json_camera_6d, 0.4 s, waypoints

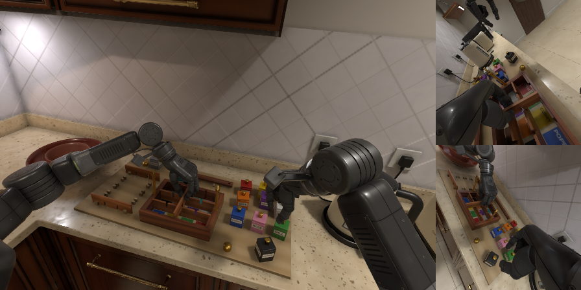R 130 149 506, -9 87 49, -24 -49 84, 16, tips 15 25 124, 15 68 126, 6 43 75, -10 40 66, -21 39 60. L -107 161 714, -3 87 49, -96 -15 22, 3, tips 14 -38 123, 20 -55 125, 6 -55 124, -10 -40 66, -21 -39 60. Base. Camera 588, 8 -87 -49
{"right": {"position": [0.130, 0.149, 0.506], "rotation": [-0.966, 0.045, -0.255, -0.243, -0.491, 0.836], "gripper": 0.016, "thumb": [0.015, 0.025, 0.124], "index": [0.015, 0.068, 0.126], "middle": [0.006, 0.043, 0.075], "ring": [-0.010, 0.040, 0.066], "little": [-0.021, 0.039, 0.060]}, "left": {"position": [-0.107, 0.161, 0.714], "rotation": [-0.263, 0.463, -0.846, -0.964, -0.152, 0.216], "gripper": 0.003, "thumb": [0.014, -0.038, 0.123], "index": [0.020, -0.055, 0.125], "middle": [0.006, -0.055, 0.124], "ring": [-0.010, -0.040, 0.066], "little": [-0.021, -0.039, 0.060]}, "base": [0.000, 0.000, 0.000]}

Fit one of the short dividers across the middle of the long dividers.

{"right": {"position": [0.130, 0.149, 0.506], "rotation": [-0.966, 0.045, -0.255, -0.243, -0.491, 0.836], "gripper": 0.015, "thumb": [0.016, 0.026, 0.124], "index": [0.015, 0.069, 0.125], "middle": [0.006, 0.043, 0.075], "ring": [-0.010, 0.041, 0.066], "little": [-0.020, 0.039, 0.059]}, "left": {"position": [-0.110, 0.163, 0.721], "rotation": [-0.257, 0.409, -0.875, -0.965, -0.150, 0.213], "gripper": 0.000, "thumb": [0.014, -0.043, 0.122], "index": [0.020, -0.052, 0.124], "middle": [0.006, -0.053, 0.124], "ring": [-0.010, -0.041, 0.066], "little": [-0.021, -0.039, 0.060]}, "base": [0.000, 0.000, 0.000]}
